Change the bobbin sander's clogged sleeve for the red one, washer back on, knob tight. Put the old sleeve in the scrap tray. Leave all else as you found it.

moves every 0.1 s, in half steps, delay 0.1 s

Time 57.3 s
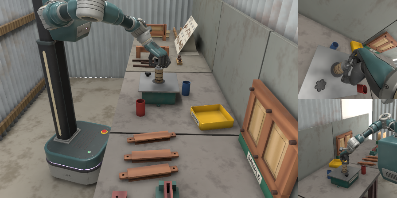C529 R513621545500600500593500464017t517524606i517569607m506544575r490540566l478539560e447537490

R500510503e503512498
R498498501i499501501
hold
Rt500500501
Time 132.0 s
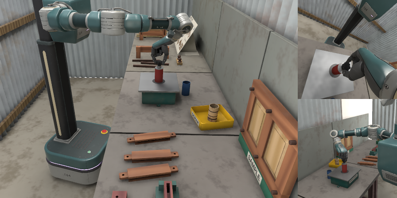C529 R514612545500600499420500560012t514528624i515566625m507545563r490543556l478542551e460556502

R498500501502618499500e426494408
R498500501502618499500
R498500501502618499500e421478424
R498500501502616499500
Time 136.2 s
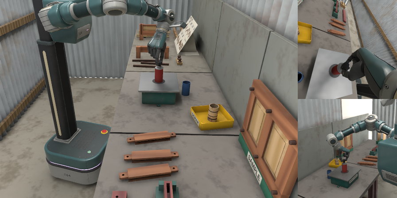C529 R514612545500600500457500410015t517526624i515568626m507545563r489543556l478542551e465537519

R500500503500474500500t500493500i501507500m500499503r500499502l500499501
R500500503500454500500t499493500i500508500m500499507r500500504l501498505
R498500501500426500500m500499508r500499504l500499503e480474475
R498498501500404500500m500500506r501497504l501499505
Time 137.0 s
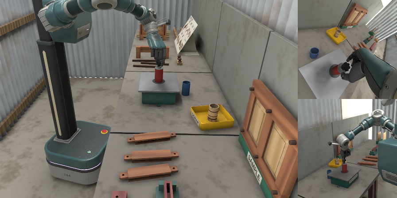C529 R514612545500600500558500418027t515518624i515576625m507543574r490540565l479539559e454529504

R498498501500388500500r500500501
R500500503500390500500e435510422
R498500501500392500500
R501498502499396498500e442512444
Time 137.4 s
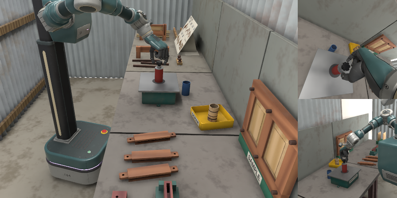C529 R514612546499600500598501482027t515518624i515576625m507543574r490540566l479539559e442530489

R500500500500410500500e458500465
R501500502500424500500e474494482
R500498503500434500500
R500498503502436499500
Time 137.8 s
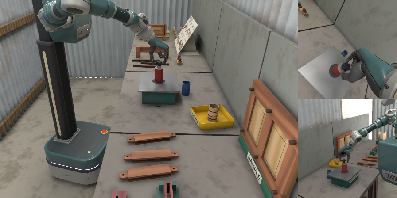C529 R513612546500600499593501537027t515518624i515576625m507543574r490540566l479539559e436530484

R500498500502436499500e489566466
R500500500500436500500e496600462
R497502500498432501500e502612470
R498500501498422501500e517614489
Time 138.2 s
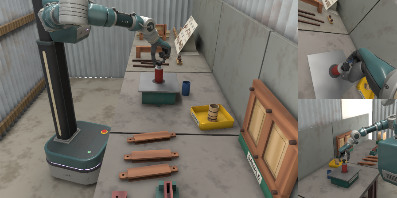C529 R514612545500600500568500573027t515518624i515576625m507543574r490540566l479539559e435546478

R498500501499410498500
R498500501499400498500
R500498503499392498500
R498498504500388500500
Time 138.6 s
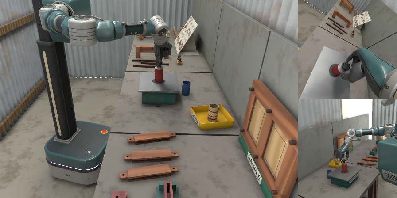C529 R514612545500600500518500598027t515518624i515576625m507543574r490540566l479539559e440558480

R498500504500388500500e577512574
R497500502497388500500
R500498503497388500500
R500498503497388500500
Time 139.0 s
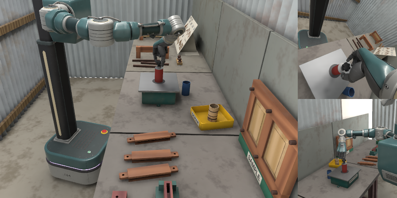C529 R514612545500600501444499583027t515518624i515576625m507543574r490540566l479539559e454562494

R500498503497388500500
R498498501496388498500
R498498501496388498500
R500496500494418499500e521434554
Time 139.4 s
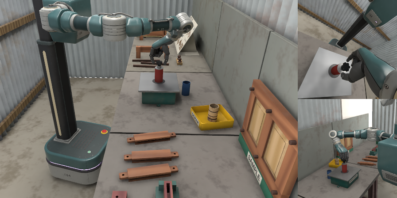C529 R514613546500600502401500511027t515518624i515576625m507543574r490540566l479539559e466558513

R500496500494460499500
hold
hold
R498500501500500500500
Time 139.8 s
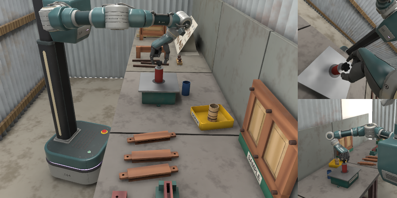C529 R514612545500600500400500494027t515518624i515576625m507543574r490540566l479539559e467553516

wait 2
Rt500504500i500496500
R500498503499502498500t500505500i500495500
Rt500505500i500495500
R500498503500502500500t500504500i500495500
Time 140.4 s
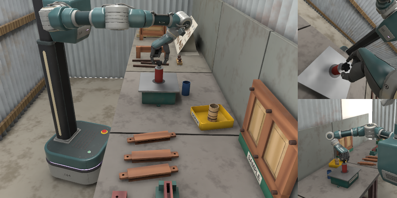C529 R514612545500600500400500494022t515521624i515572625m507543574r490540566l479539559e467553516

Rt500504500i500495500
R497500502500502500500t500504500i500495500
Rt500504500i500495500
R498498501500502500500t500504500i500494500
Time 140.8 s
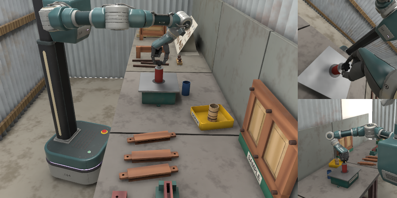C529 R514612545500600500400500495015t515525625i515567626m507543574r490540566l479539559e467553516

R498498501500504500500t500504499i500496499
R498500501500508500500t501509497i502491497m500500498r500501498l500500498
R498500501500526500500t501515496i502485495m500500497r500500497
R500498503500546500500t502516496i502485495m500500497r500500497l501500497e491502485
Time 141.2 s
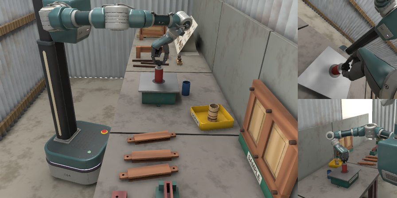C529 R514612545500600500400500500013t515527624i515565625m507543573r490541565l478539558e467554515

R498498501500574500500i502484495m500500497r500500497
R498498501500596500500m500500497r500500497l501501498e469504443
R498498501502608499500m500500497r500500497l501501498
R498498501502612499500m500500497r500500497l500500498e448500416
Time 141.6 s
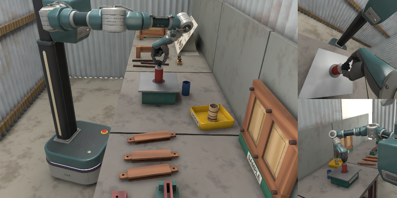C529 R514612545500600500414500551011t515528624i515565625m507544569r490540561l479540555e462554505

R498498501502612499500m500500497l500500498
R498498501500612500500m500500497r500501497l500500498e431490417
R498498501502612499500
R498498501502612499500m500501498l500501498e425472432
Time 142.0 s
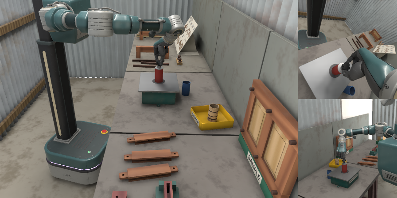C529 R514612545499600499474500597011t515528624i515565625m507544565r490541558l479540553e449552488

R498498501500610497500
R498498501499606498500m499501498r500501499e440442465
R498498501502592499500
R500498503502578499500e474428502
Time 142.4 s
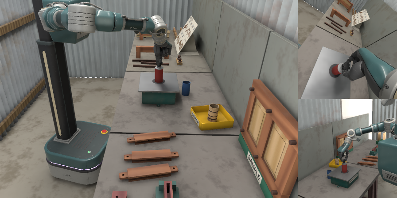C529 R514612545499600500547501588012t515528624i515565625m506545563r490542557l478541551e437542481

R498498504500568497500r499501499l500501500
R498498504499564498500t501512497i502487497e500398546
R498498504500558500500t501507498i501492498
R500498503500552500500t501505499i501493499m500500501r500501500e509424554
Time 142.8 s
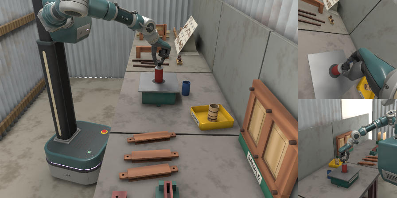C529 R514612545500600500582500558012t515528624i515565625m506545562r490543556l478542551e436523488

R497500502500550500500i501493498r500500501l501499501e508466530
R497500502500556500500t501508498i501492498e506508498
R498500504500572500500t502508498e514546479
R500500503502586499500t502509498i501489497e526568478
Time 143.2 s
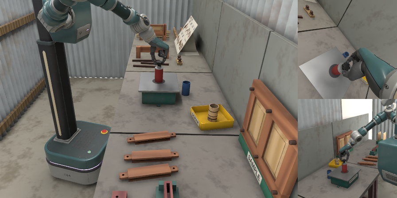C529 R514612545500600500597500525013t514528624i515566626m506545563r490542557l478541552e438522490

R498498501502600499500t503511497i502487496r500501499l500501499e542552505
R498498501500608500500t502512497i502486496
R498498504500612500500t501511497i502487496e566500570
R498498504500612500500t501512497
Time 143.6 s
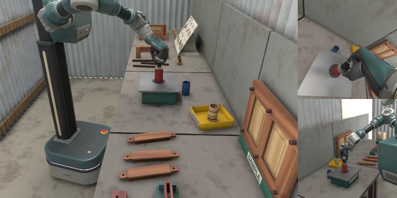C529 R514612545500600500591500458012t515528624i515565625m506545563r490543556l478542551e447528496

R498498504500612500500t502514497i502485496e562502581
R497498502501612502500t502515496m500500499
R497498502501612502500
R497500502501612502500i503484495e545528561
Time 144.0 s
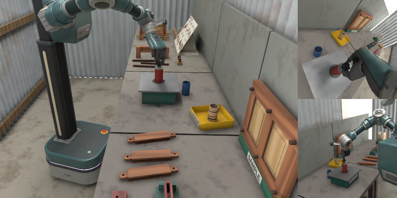C529 R514612545501600500536500407012t515528624i515565625m506545563r490543556l478542551e459530510

R497500502501612502500t502513497i502486496e539524561
R496500505501610502500t502514496i502485495
R498500504501576502500e520520533
R498500504501534502500
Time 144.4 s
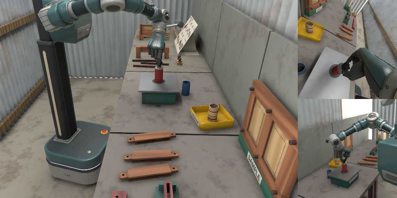C529 R514612545500600500462500408012t516528624i515565625m506545562r490543556l478542551e465535520

hold
R497498502500500500500t500513497i502486496
Rt501514496i503485495
Rt500509498i501491498
Rt500502500i500498500
R498500504500498500500t500499500i500501500
Rt500499500i500501500
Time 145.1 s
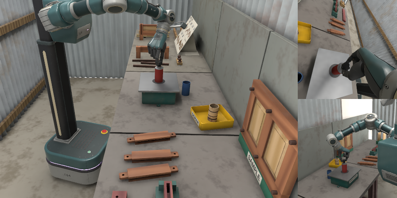C529 R514612545500600500455500410014t516527625i515566626m506545562r490543556l478542551e465535521

R498500504500496500500t500498500i500502500
R498500501500494500500t500497500i500502500
R498498501500486500500t499493500i500507500m500499503r500498502l500499502
R498498501500470500500t499492500i500509500m500499506r500498504l500499503
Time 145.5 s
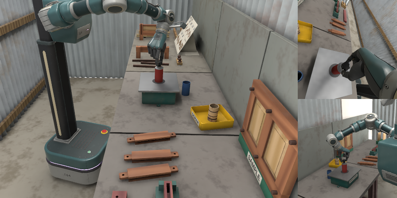C529 R514612545500600500460500408019t516523625i515570626m506544563r490543556l478542551e465534520

R500498503499446498500t499494500i500506500r500498507l501498505
R498500501499418498500m500500506l500499503
R498498501499398498500m500500506l501498504e469472456
R498498501500390500500m500500505r500500502
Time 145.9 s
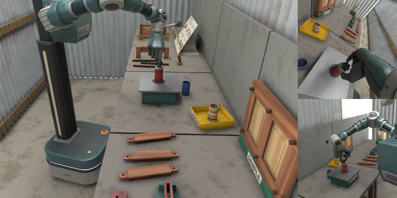C529 R514613545500600500510500401027t515518625i515576626m506544571r490541563l478540556e460530514

R501498502499390498500m500500503r500500502l501499503e455474441
R500500500499390498500r500500502
R498498501497390500500m500500501
R498498501498390501500e438506419
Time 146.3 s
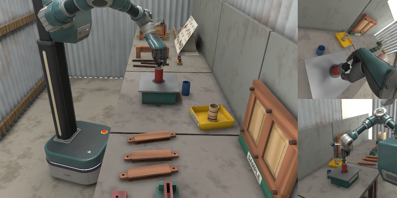C529 R514612545500600500576500436027t515517625i515576626m506543574r490541565l479539559e450527501

R500500503500390500500
R500500503500392500500e438512432
R498500501500400500500
R500498500500416500500e464494472
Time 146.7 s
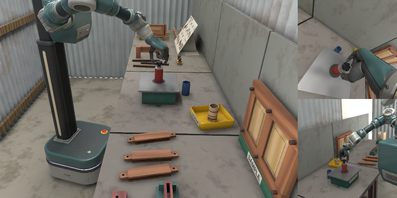C529 R513612546499600499600501504027t515517625i515576626m506543574r490541566l479539559e439528488

R500500500500430500500
R501498502500438500500
R501498502502438499500e488548469
R500498500502436499500e490586457
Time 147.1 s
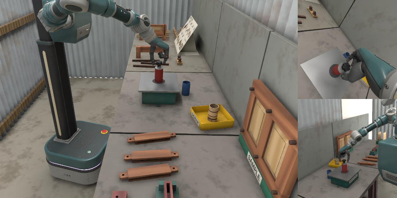C529 R514612546500600500587500549027t515517625i515576626m506543574r490541566l479539559e435530484

R499500498500436500500e493606458
R497502500498432501500e505610474
R497500502497422500500e517614489
R497500502499410498500e532604508
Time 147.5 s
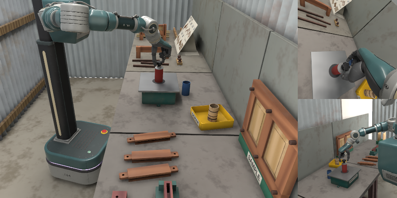C529 R514612545499600500556501583027t515517625i515576626m506543574r490541566l479539559e436551478

R498500501500400500500
R500498503500392500500
R501498504500388500500e577518567
R498500504499386498500
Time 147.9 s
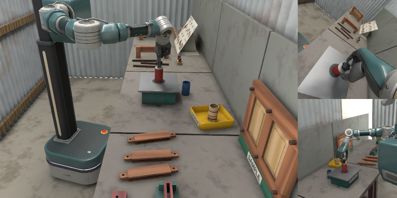C529 R514613545500600501487499599027t515517625i515576626m506543574r490541566l479539559e447562487

R500498503499388498500e577490584
R497498502497388500500
R500498503496388498500e566482593
R500500503496388498500e553472588
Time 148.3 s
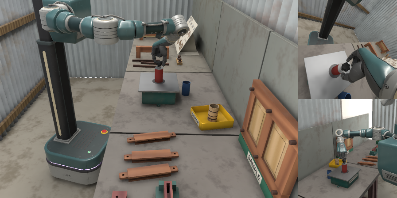C529 R514613546500600502422499562027t515517625i515576626m506543574r490541566l479539559e461561503

R501498502496388498500e542464581
R500496500494390499500e533456573
R500496500494422499500
R499496498496464501500e505478524
